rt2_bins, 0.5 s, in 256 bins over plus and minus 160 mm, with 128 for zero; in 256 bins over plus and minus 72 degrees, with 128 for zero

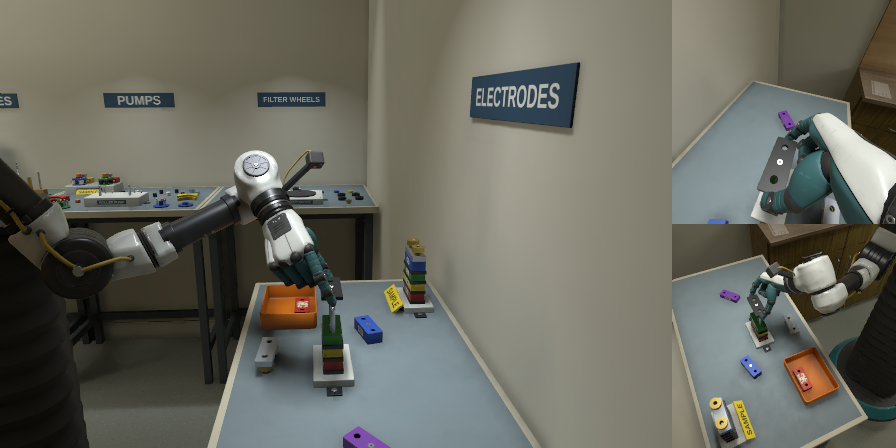R 525 -393 148, 48 -23 -85, -44 -90 -1, 51, tips 15 3 124, 15 93 126, 6 45 63, -10 42 56, -22 42 51. Base. Camera 196 -998 432, 48 84 -26, 87 -49 0

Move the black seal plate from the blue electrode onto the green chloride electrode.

0 129 129 124 128 128 127 161 128 128 128 128 128 128 128 128 128 128 128 128 128 128 128 128 128 128
